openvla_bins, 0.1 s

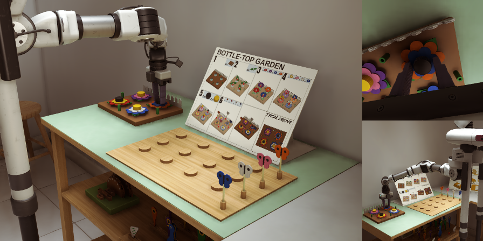R -84 -83 1707, 2 93 37, 55 30 -78, 38. Base. Camera 601, 0 -93 -37

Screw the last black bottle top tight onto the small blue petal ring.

128 128 128 127 122 125 89 128 128 128
